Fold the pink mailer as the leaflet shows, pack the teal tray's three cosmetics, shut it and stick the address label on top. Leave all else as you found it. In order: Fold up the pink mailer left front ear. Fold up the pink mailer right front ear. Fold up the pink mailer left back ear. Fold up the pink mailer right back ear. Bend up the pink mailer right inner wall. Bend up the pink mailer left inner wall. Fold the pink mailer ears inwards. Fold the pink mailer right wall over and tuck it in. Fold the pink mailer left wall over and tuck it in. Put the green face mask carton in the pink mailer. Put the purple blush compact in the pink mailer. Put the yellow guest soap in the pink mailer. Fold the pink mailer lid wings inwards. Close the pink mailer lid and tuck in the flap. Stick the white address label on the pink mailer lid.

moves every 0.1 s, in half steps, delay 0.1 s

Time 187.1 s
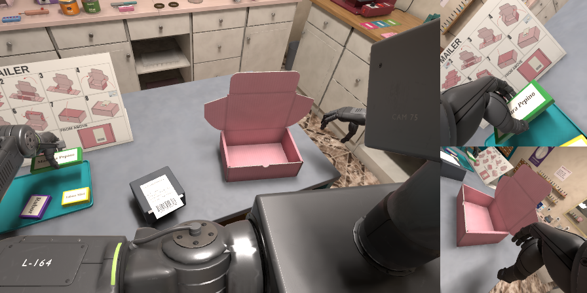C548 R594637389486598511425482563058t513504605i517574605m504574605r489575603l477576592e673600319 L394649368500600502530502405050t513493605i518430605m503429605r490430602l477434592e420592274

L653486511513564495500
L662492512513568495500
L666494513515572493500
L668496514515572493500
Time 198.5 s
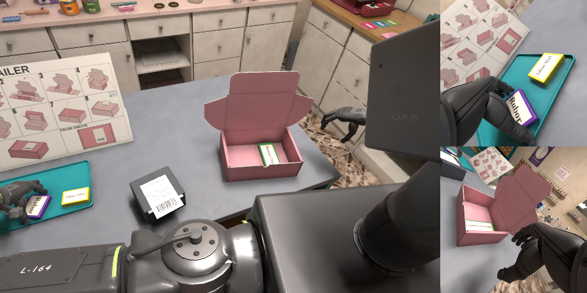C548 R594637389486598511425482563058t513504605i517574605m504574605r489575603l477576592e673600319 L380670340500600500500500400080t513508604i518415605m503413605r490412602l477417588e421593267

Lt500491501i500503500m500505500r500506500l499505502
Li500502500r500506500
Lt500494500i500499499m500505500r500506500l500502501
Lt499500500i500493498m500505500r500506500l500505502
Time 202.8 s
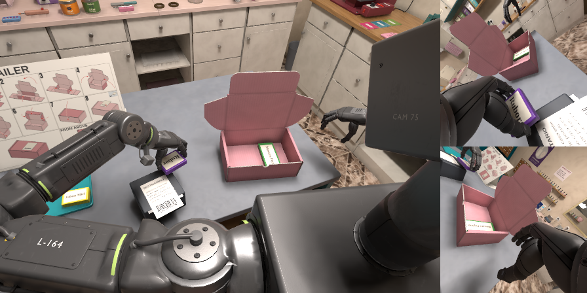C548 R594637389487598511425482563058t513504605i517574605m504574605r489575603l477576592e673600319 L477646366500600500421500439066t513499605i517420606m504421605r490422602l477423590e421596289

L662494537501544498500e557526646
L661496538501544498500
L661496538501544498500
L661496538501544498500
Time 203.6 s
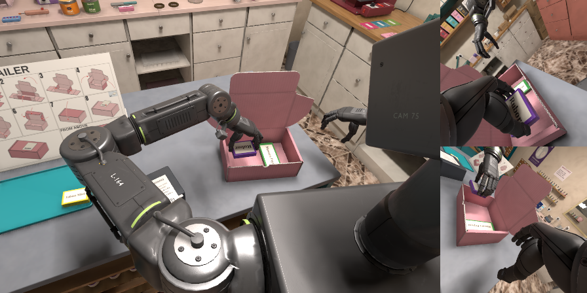C548 R595637389486598511425482564058t513504605i517574605m504574605r489575603l477576592e673600319 L528645379499600499402499482066t513499605i517420606m503421605r490422602l477423590e445604333

hold
hold
hold
hold
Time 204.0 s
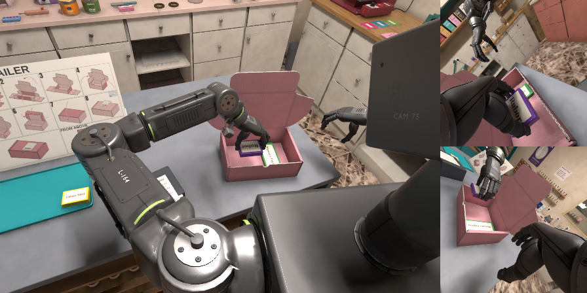C548 R595637388486598511425482563058t513504605i517574605m504574605r489575603l477576592e673600319 L530645379500600500401500485066t513499605i517420606m503421605r490422602l477423590e447604335

hold
L495500497
hold
hold
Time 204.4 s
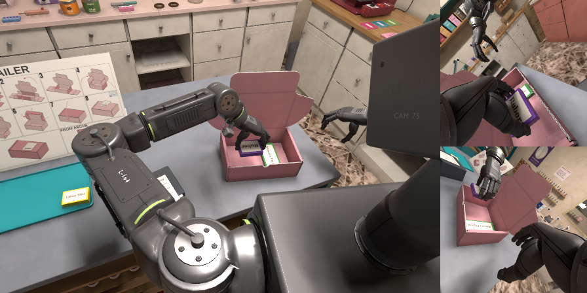C548 R595637389486598511425482563058t513504605i517574605m504574605r489575603l477576592e673600319 L530645379500600500401500485066t513499605i517420606m503421605r490422602l477423590e447604335

Lt500486501
hold
hold
hold
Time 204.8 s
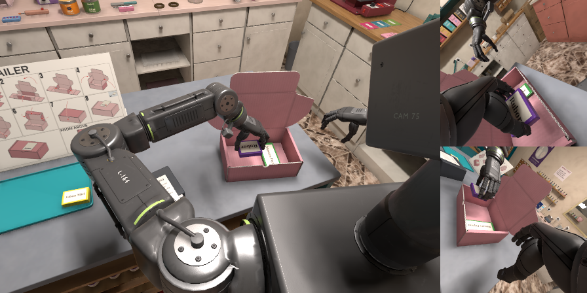C548 R595637389486598511425482563058t513504605i517574605m504574605r489575603l477576592e673600319 L530645379500600500401500485066t513499605i517420606m503421605r490422602l477423590e447604334

L498520499
L498542499
L498562499e504524498
L497572498e503528495
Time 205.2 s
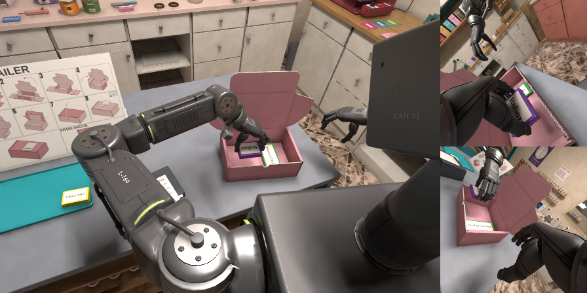C548 R595637389486598511425482563058t513504605i517574605m504574605r489575603l477576592e673600319 L530648379500600500401500485066t514499605i517420606m503421605r490422602l477423590e447606334

L497576498e507528497
L497576498502500501500t498487500e508532496
L498568496
L498558499
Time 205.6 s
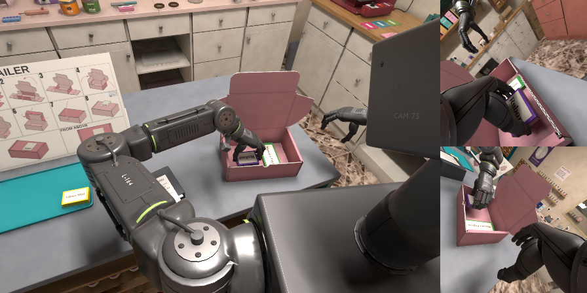C548 R595637389486598511425482563058t513504605i517574605m504574605r489575603l477576592e673600319 L530660379500600499401500485066t514499605i517420606m503421605r490422602l477423590e448610334

L499546497
L499534497
L499520497
hold
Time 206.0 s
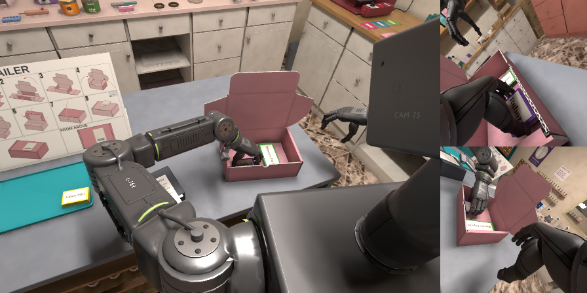C548 R595637389486598511425482563058t513504605i517574605m504574605r489575603l477576592e673600319 L530669379500600500401500485066t513499605i517420606m503421605r490422602l477423590e449614333

hold
hold
L498502499t498490500m501506500r500503500l500501501
Lt499497500i500501500m500502500r500501500l500500501
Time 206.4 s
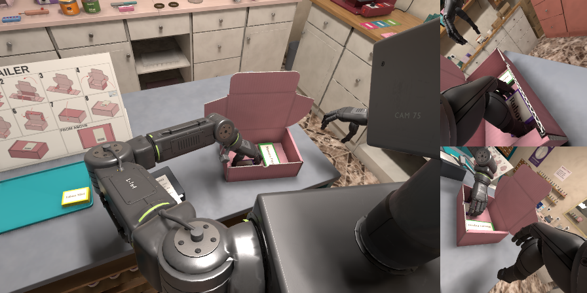C548 R595637389486598511425482563058t513504605i517574605m504574605r489575603l477576592e673600319 L530670379500600500401500485066t513499605i517420606m503421605r490422602l477423590e449615333

Lt500501500i500499500m500499500r500499500
L499496497t500501500i500498500r500499500l500499499
L499468497t500501500i500498500m500498500r500498500l500497499
L499434497t500502500i500498499m500497500r500497500l500495498
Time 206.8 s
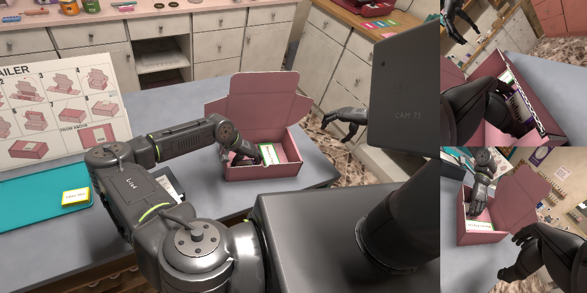C548 R595637389486598511425482563058t513504605i517574605m504574605r489575603l477576592e673600319 L530670379500600500401500485070t513501605i517418606m503420605r490420602l477424591e449615333

L498408496t500506500i500497499m500493500r500493500l500493497
L493400495i500495499r500493500l500493497
L475408490502500501500l499493497e476454493
L451424486503498499500t500502500i500497499l499496498e461456475
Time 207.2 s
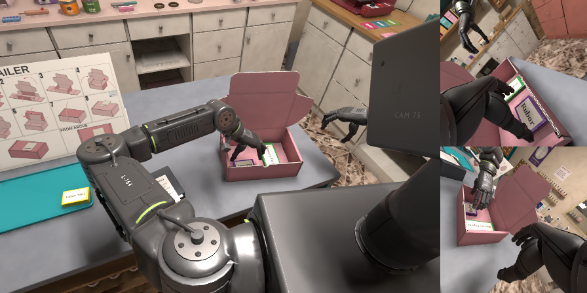C548 R595637389486598511425482563058t513504605i517574605m504574605r489575603l477576592e673600319 L529656379500600500401500485080t513507604i517415606m503413605r490413602l477416588e447610333

L417446476507498500500
L385468466509498501500
L359484458510496502500i500499500
L345494454512496504500
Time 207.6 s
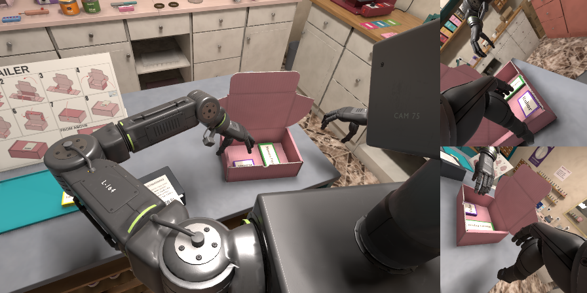C548 R595637389486598511425482563058t513504605i517574605m504574605r489575603l477576592e673600319 L516647376499600505401500484080t513509604i517413605m503413605r490412602l476413586e438604326

L339500452512496504500t499500500
L336502452514496505500
L334504451514494505500
L334504451514494505500
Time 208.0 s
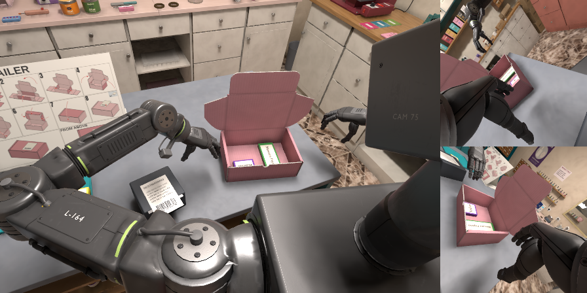C548 R594637389486598511425482563058t513504605i517574605m504574605r489575603l477576592e673600319 L490647369498599513402500481080t512508604i518413605m503413605r490412602l476413586e426601304

L333504453514494505500
L333504453514496505500
L333504453514496505500
L333502453514494505500
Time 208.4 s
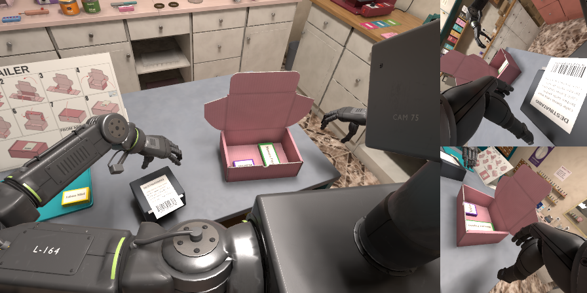C548 R594637388486598511425482563058t513504605i517574605m504574605r489575603l477576592e673600319 L463648361496598521402500479080t512509604i518413605m503413605r490412602l476413586e420596282

L333502453514494505500
L334502451513494506500
L334502451513494506500e504486452
L334504451514494505500
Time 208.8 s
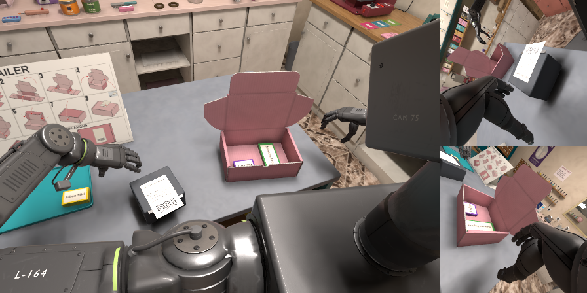C548 R594637389486598511425482563058t513504605i517574605m504574605r489575603l477576592e673600319 L436648354493596528403500476080t512508604i518413605m503413605r490412602l476413586e421590268

L336504452514494505500
L345504454512496504500
L387502466509496504500
L439500480505498503500
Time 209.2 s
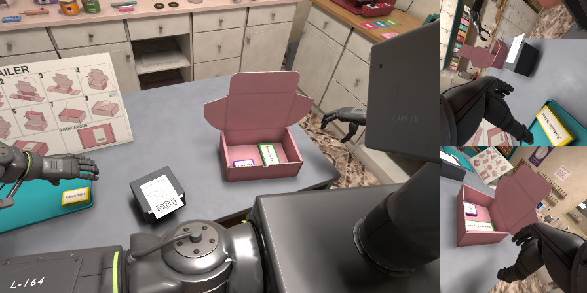C548 R594637389486598511425482563058t513504605i517574605m504574605r489575603l477576592e673600319 L410649347491593535404501473080t512509604i518413605m503413605r490412602l476413586e421589264

L477500491
hold
hold
hold
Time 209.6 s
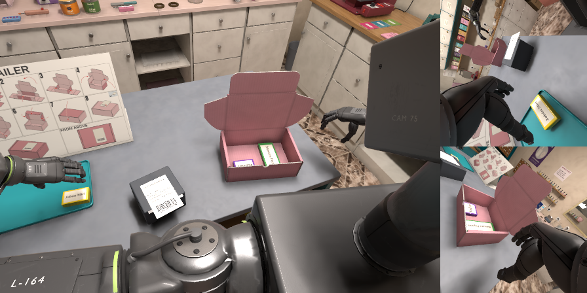C548 R594637389486598511425482563058t513504605i517574605m504574605r489575603l477576592e673600319 L405649346490593536404500473080t512509604i518413605m503413605r490412602l476413586e421589264

L500522500m500499500
L500546500
L497564501
L497568501
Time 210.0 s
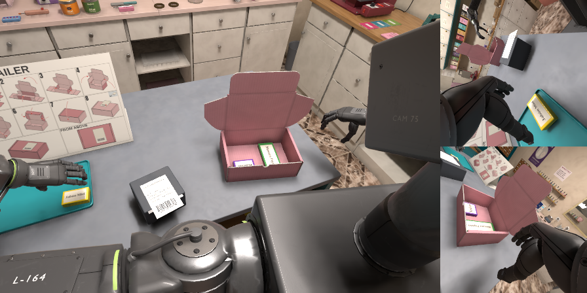C548 R594637388486598511425482563058t513504605i517574605m504574605r489575603l477576592e673600319 L405653346490593536404500473080t512509604i518413605m503412605r490412602l476413586e421590265

L497566501
L498562499
L500554500
L499546497
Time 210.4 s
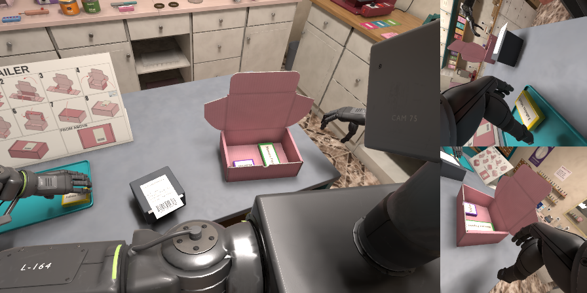C548 R594637389486598511425482563058t513504605i517574605m504574605r489575603l477576592e673600319 L404664346490593536404500473080t512509604i518413605m503412605r490412602l476413586e421592269

L501530498
hold
hold
hold
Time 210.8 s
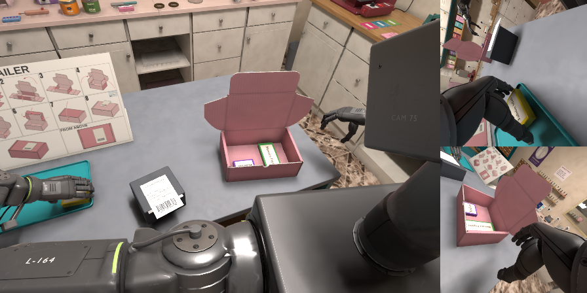C548 R594637389486598511425482563058t513504605i517574605m504574605r489575603l477576592e673600319 L404669346490593536404500473080t512509604i518413605m503412605r490412602l476413586e420594272

hold
hold
hold
L504498498
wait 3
L501496498t500495501i500503501m500503500r500503500l500502501
Lt500493501i500505501m500505500r500505500l500503502
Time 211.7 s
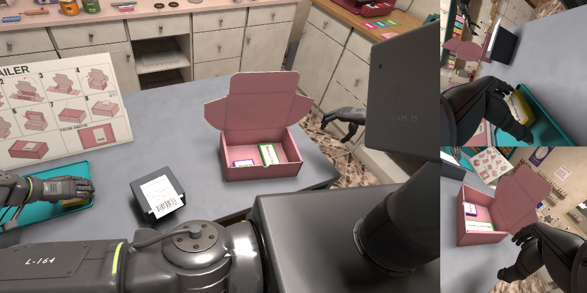C548 R594637389486598511425482563058t513504605i517574605m504574605r489575603l477576592e673600319 L404669346490593536404500472080t512509604i518413605m503412605r490412602l476413586e420594272

Lt500494500i500504500m500505500r500505500
Lt500496500i500503500m500505500r500505500l500502501
Lt500496500i500503500m500505500r500505500l500503502
Lt500495500i500504500m500505500r500505500
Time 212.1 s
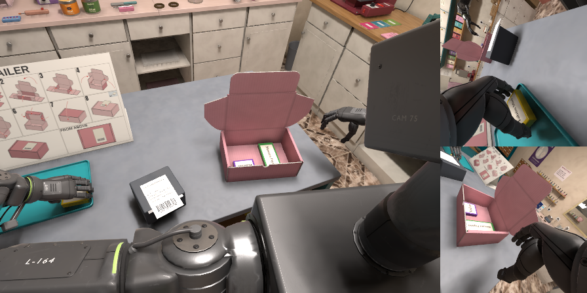C548 R594637389486598511425482563058t513504605i517574605m504574605r489575603l477576592e673600319 L404669346490593536404500472071t512501604i517418605m503418605r490418602l476416588e420594271

Li500504500m500505500r500505500l501503501
L501496498t500497500i500499500m500501500r500503500l500504502
L501492498t500490501i500502501m500501500
L501484498t500484501i500506501m500503500
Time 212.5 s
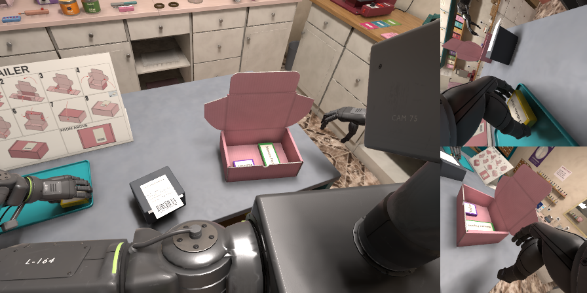C548 R594637389486598511425482563058t513504605i517574605m504574605r489575603l477576592e673600319 L404669346490593536404500472067t513500604i517420605m503421605r490424602l477422591e420594271

L501460498i500509501m500504500
L501436498t501487500i500511501m500505500r500501500l500501500
L506416499i499512501
L510406502
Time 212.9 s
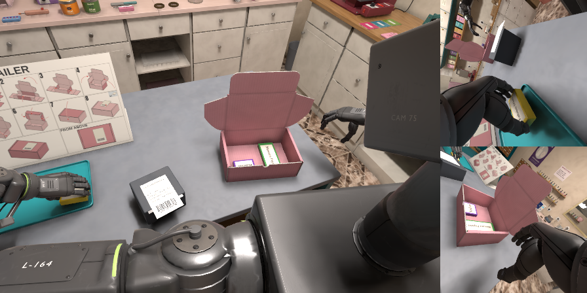C548 R594637389486598511425482563058t513504605i517574605m504574605r489575603l477576592e673600319 L404664346489593536404500473063t512496605i518418605m503422605r490425602l476423591e421592269

L534414511500502500500t501487500
L558428521
L594452533500504500500
L623470544
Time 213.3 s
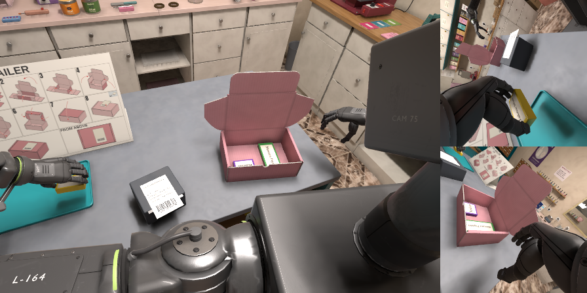C548 R594637388486598511425482563058t513504605i517574605m504574605r489575603l477576592e673600319 L408650348489593536404499473063t513497605i518419605m503423605r490425602l476424591e421589265

L644484551501504498500
L657490555501506498500
L661494555
L663494557501506498500
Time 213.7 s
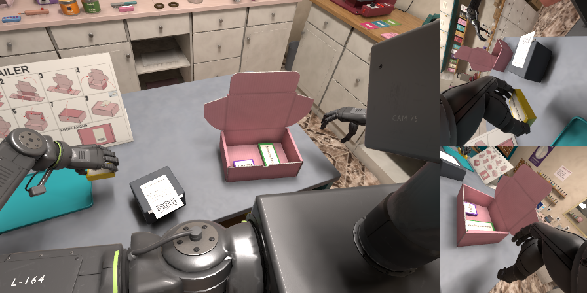C548 R594637389486598511425482563058t513504605i517574605m504574605r489575603l477576592e673600319 L429647356490593536403499475063t513497605i518419605m503423605r490425602l476424591e421589266

L663494557501506498500
L663494557502506497500t500486500m501502500
L663496557502506497500e501534598
L664496558e509532611
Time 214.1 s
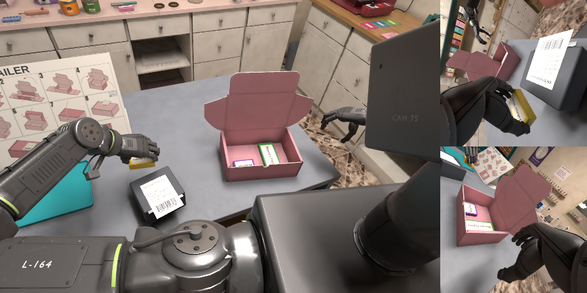C548 R594637389486598511425482563058t513504605i517574605m504574605r489575603l477576592e673600319 L455646366491593536403499478063t513497605i518419605m503423605r490425602l476424591e420593276

L664494558501506498500
L664494558
L663494557501506498500
L663494557
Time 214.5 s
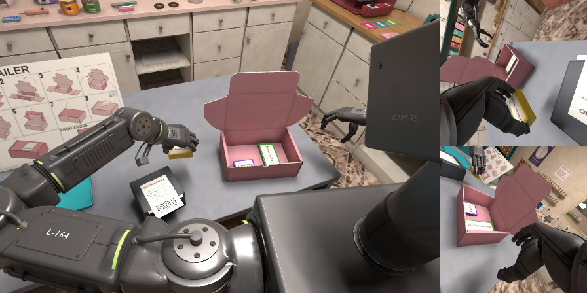C548 R594637389487598511425482563058t513504605i517574605m504574605r489575603l477576592e673600319 L481646375492593536402499480063t512497605i518419605m504423605r490425602l476424591e422598295

L663494557503506499500
L663494557
L664496558503506499500e595518634
L655496554e603512622
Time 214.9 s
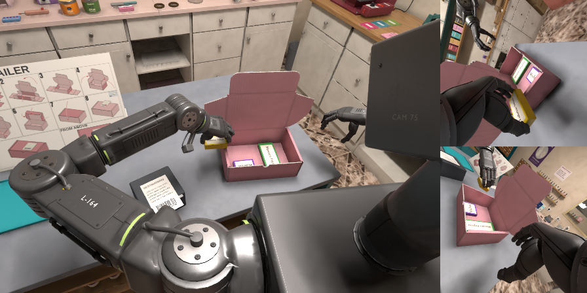C548 R594637389487598511425482564058t513504605i517574605m504574605r489575603l477576592e673600319 L510645386493593536401499483063t512497605i518419605m504423605r490425602l476424591e436604323

L613496537e579502586
L564498517e546500546
Le519500518
L506498499
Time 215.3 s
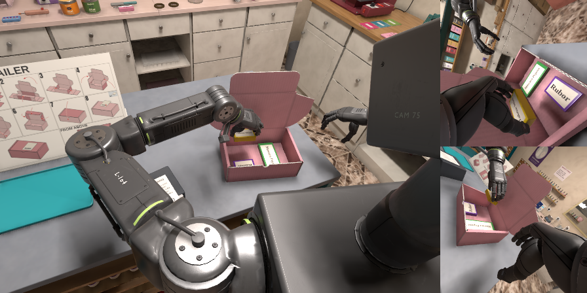C548 R595637389486598511425482564058t513504605i517574605m504574605r489575603l477576592e673600319 L527644393494593537401499485063t512497605i518419605m504423605r490425602l476424591e445604333

hold
hold
L500524500
L502550501
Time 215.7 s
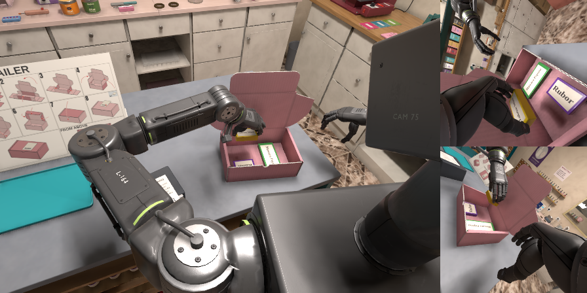C548 R595637389486598511425482563058t513504605i517574605m504574605r489575603l477576592e673600319 L528644393494593537401500485063t512497605i518419605m504423605r490425602l476424591e446604334

L500572500
L498580499
L499580497
L499578497
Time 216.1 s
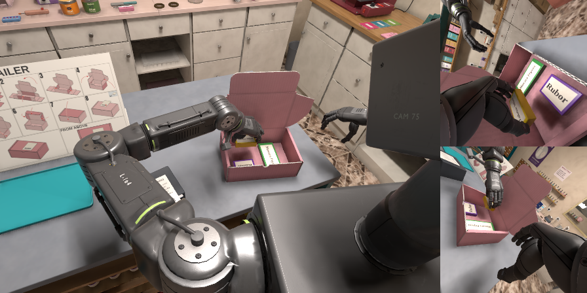C548 R595637389486598511425482563058t513504605i517574605m504574605r489575603l477576592e673600319 L529654393494593537401500485063t512497605i518419605m504423605r490425602l476424591e447609333

L501564496
L498548496
L498536496
L498528496
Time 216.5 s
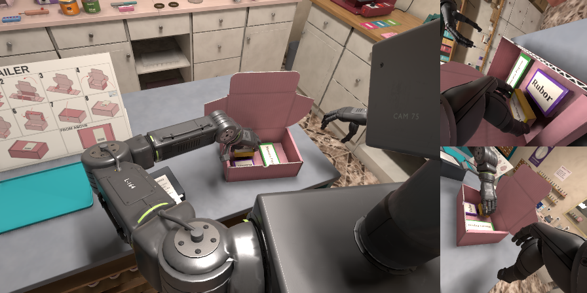C548 R595637389486598511425482563058t513504605i517574605m504574605r489575603l477576592e673600319 L529665393494593537401500485063t512497605i518419605m504423605r490425602l476424591e448615332

L499518497t502486500
hold
L498506499
hold
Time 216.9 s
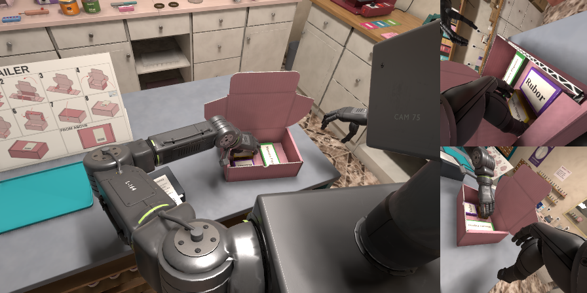C548 R595637388486598511425482563058t513504605i517574605m504574605r489575603l477576592e673600319 L529669393495593538401500485063t513497605i518419606m503423605r490425602l476424591e448616332

hold
L498498499500500500500
hold
hold
hold
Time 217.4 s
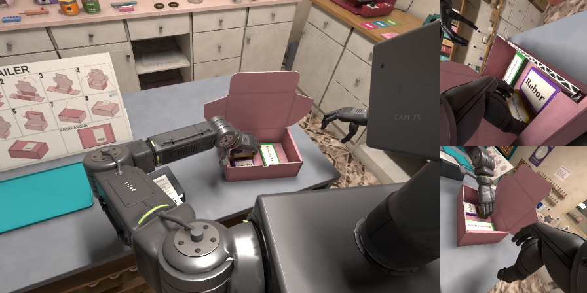C548 R595637389486598511425482563058t513504605i517574605m504574605r489575603l477576592e673600319 L529669393495592538401501485063t513497605i518419606m503423605r490425602l476424591e448617332

L499498497500500500500t500486500
hold
hold
hold
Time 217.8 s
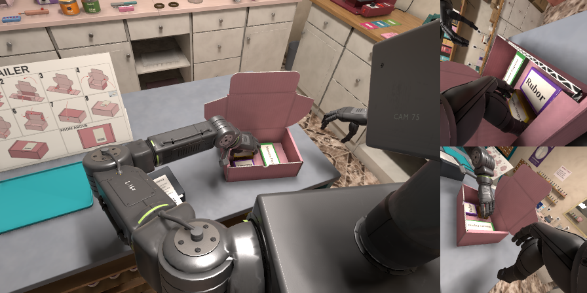C548 R595637389486598511425482563058t513504605i517574605m504574605r489575603l477576592e673600319 L529668393495592538401501485063t513497605i518419606m503423605r490425602l476424591e448616332

R498494513512514508500 L498504499499500502500t500490500i499507501
R498490528524528519500 L498506499t500497500i500502500m500501500
R497486537532538527500 Lt500501500i500499500m500499500r500499500l500499500
R494484540536540532500 L499500497499500502500t500501500i500499500m500498500r500498500l500498500
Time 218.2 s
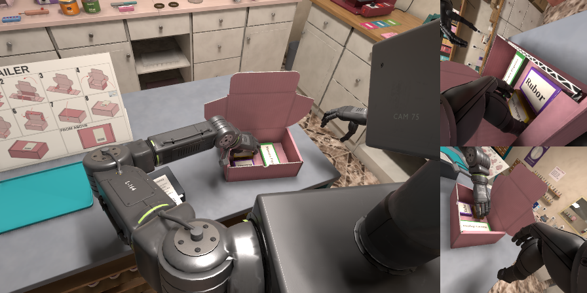C548 R594636391484597517430476567058t513504605i517574605m504574605r489575603l477576592e673600318 L529669393495592538401501485064t513497605i518419605m503423605r490425602l476424591e448617332

R493484541538540533500 L500472490t500502500i500498500m500497500r500497500l500498499
R492484540538540533500 L503438482t500502500i500498500m500496500r500497500l500498499
R490484539538540533500 L502410477t500505500i500496499m500493500r500493500l500494498
R490482539540540533500 L500400471501498498500t500506500i500498500m500495501r500492500l500493497
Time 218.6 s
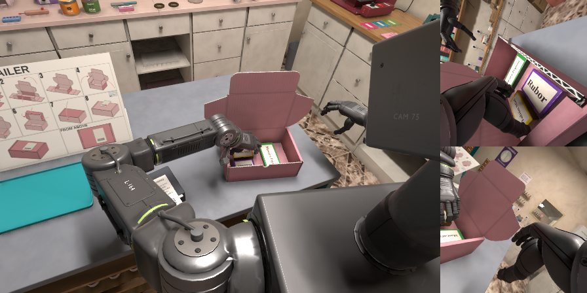C548 R594634399474588540453452574058t513504605i517574605m504574605r489575603l477576591e674602316 L529665392494593537401500485069t513500605i518416605m503420605r490422602l477423591e448615332

R490482539540542533500 L492406470503492492500i500500501l500494497
R490484542540542533500 L480418469509484484500l500495498
R490484542539542535500 L464434471515472471500t500501500
R492484543539544535500 L450450470522462462500
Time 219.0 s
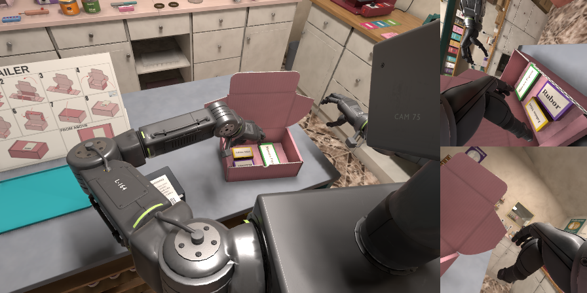C548 R592631406471572563479431569058t513504605i517574605m504574605r489575603l477576591e670613318 L528650388496592539402504482078t513506605i518415606m503415605r490415602l477418589e443610329

R493486541539544535500 L438462470526454452500
R490486542539544532500e415618521 L431470469528448449500
R492488543539544532500e402610525 L430474468530446446500
R490488542537542531500e397598526 L430476468532446447500
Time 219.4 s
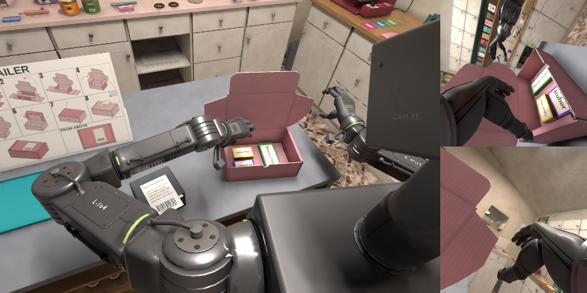C548 R591628414477552582508417555058t513504605i517574605m504574605r489575603l477576591e660632320 L519643384506586551413530461078t513506605i518417606m503415605r490414602l477415587e433613314

R494492530527532524500 L430478468533446445500
L433478471533444445500
L436478483532446447500
L441476498531446448500
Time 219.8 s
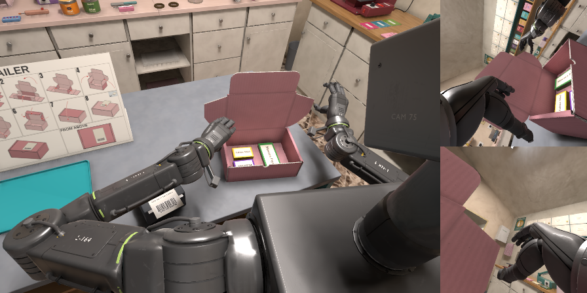C548 R590626421487535593529412537058t513504605i517574605m504574605r489575603l477576591e647644324 L508638380513573568442561446078t513506605i518417606m503415605r490414602l477415587e428623293

L444476525530448450500e556600447
L448478547529448452500e576610475
L452480566526450455500
L457480577525450457500
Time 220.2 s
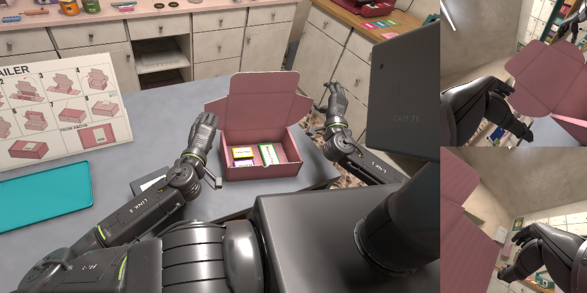C548 R590626421488534593530412536058t513504605i517574605m504574605r489575603l477576591e646645324 L499634383510557582478581446078t513506605i518417606m503415605r490414602l477415587e435637283

L459478581525452457500
L461476585528452456500e629590553
L462476586528452456500
L466478581524456458500
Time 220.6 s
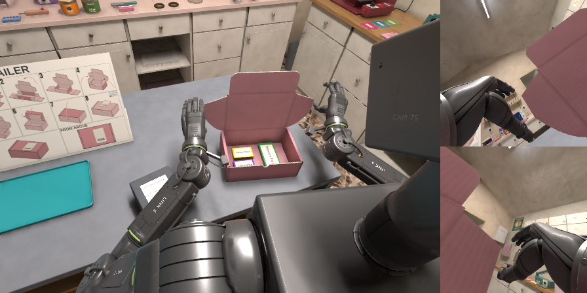C548 R590626421488534593530412536058t513504605i517574605m504574605r489575603l477576591e646645324 L492629396500543590513589457078t513506605i518417606m503415605r490414602l477415587e453654288

L477484557516468470500
L488492531
hold
L496504509501496498500
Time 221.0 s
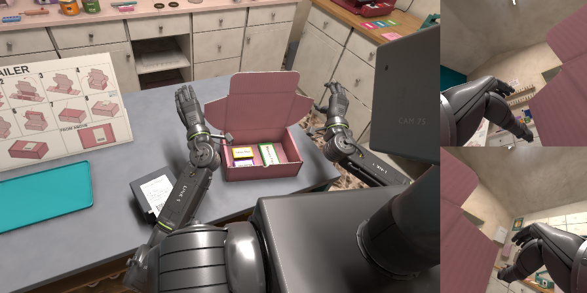C548 R590626420488534593530412536058t513504605i517574605m504574605r489575603l477576591e646645324 L487626406489535593537589472078t513506605i518417606m503415605r490414602l477415587e469661296

L498504506
hold
hold
hold
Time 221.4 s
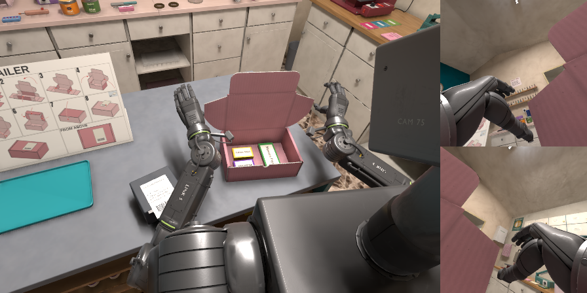C548 R590626420488534593530412536058t513504605i517574605m504574605r489575603l477576591e646645324 L486625407488534593538589473078t513506605i518417606m503415605r490414602l477415587e470661297

R498502503
R495502507
R497504508
R497502508
